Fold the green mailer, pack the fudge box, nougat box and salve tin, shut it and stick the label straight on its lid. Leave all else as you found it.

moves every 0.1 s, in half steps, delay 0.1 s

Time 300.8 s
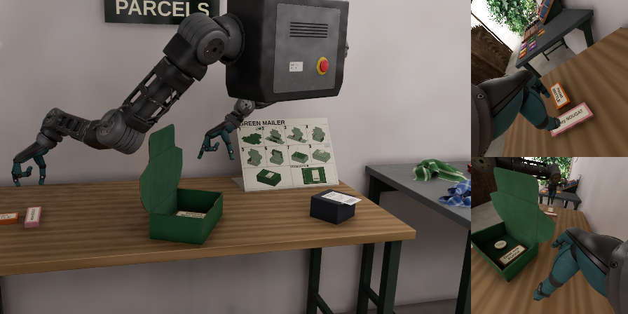C514 R484604652501591458401496490071t515488623i515605624m506544574r490540566e588528700 L338617605500600500594500533034t515487624i515419625m506456574r490460566e427563548

L508602497
L506592498
L503570497
L502546499
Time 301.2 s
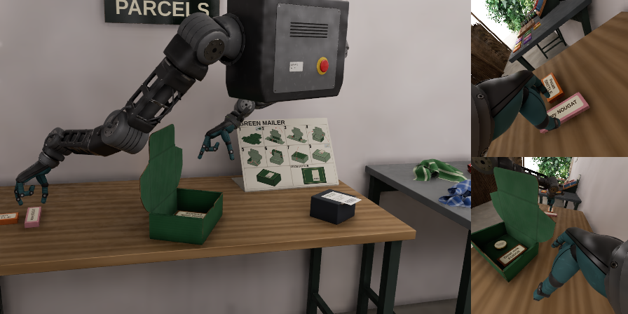C514 R484604652501591458401496490071t515488623i515605624m506544574r490540566e588528700 L339635604500600500594500534034t515487624i515419625m506456574r490460566e428564553

L500532500
L500528500500502500500
L500518500
hold
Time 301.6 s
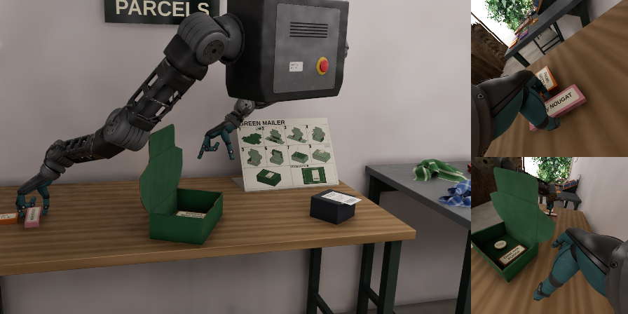C514 R484604652501591458401496490071t515488623i515605624m506544574r490540566e588528700 L339644604500600500594500533034t515487624i515419625m506456574r490460566e429563557

hold
Lt500494500i500505500
L500500500
Lt500494500i500505500
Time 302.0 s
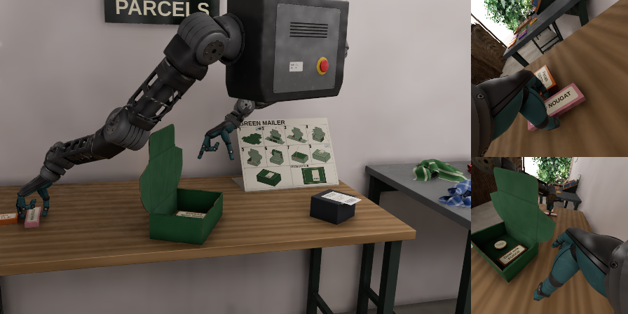C514 R484604652501591458401496490071t515488623i515605624m506544574r490540566e588528700 L339644604500600500595500533031t515485625i515421625m506456574r490460566e428563558

Lt500496500i500505500
Lt500496500i500505500
Lt500496500i500502500
Lt500498499i500503499
Lt501490498i501511498m500500498r500500498
Lt501483496i502518496m500500497r500500497
Lt502480495i503520495m500500497
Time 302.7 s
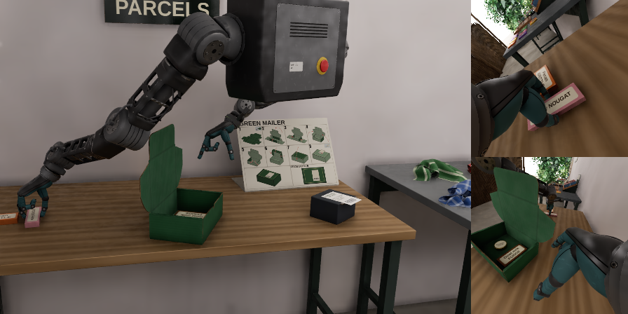C514 R484604652501591458401496490071t515488623i515605624m506544574r490540566e588528700 L339644604500600500595500533023t515480624i515426625m506456574r490460566e428563558

Lt502480495m500500497r500500497
Lm500500497r500500497
Li502520495m500500497
Lm500500497r500500497
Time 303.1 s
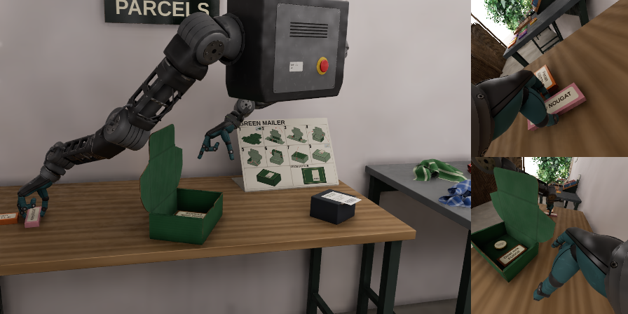C514 R484604652501591458401496490071t515488623i515605624m506544574r490540566e588528700 L339644604500600500595500533022t515479624i516427625m506456570r490460562e428563558

hold
Lm500500497r500499497
hold
Lm500500497r500499498
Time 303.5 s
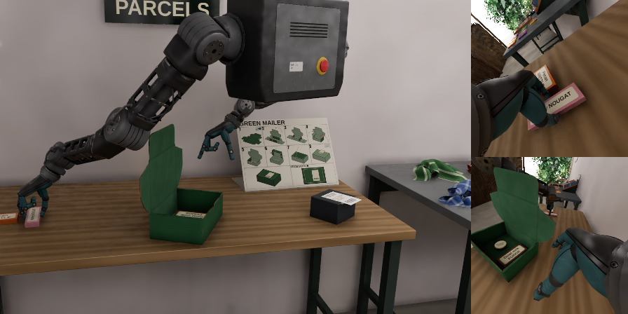C514 R484604652501591458401496490071t515488623i515605624m506544574r490540566e588528700 L339644604500600500595500533022t515479624i515428625m506456566r490459558e428563558

hold
Lm500499498r500499499
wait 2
Lr500499499
L500486500
L500462500
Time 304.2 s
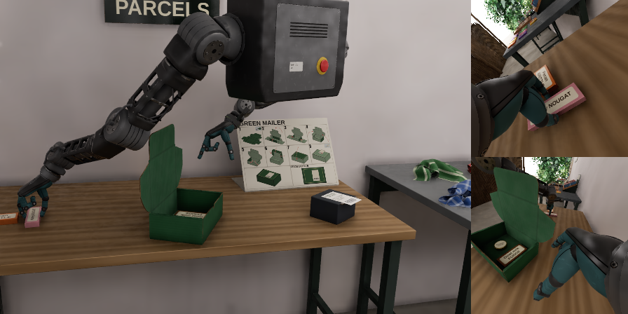C514 R484604652501591458401496490071t515488623i515605624m506544574r490540566e588528700 L339644604500600500595500533022t515479624i515428625m506455563r490457556e428563558

L499438498
L498422501e494502462
L499436503
L500468500
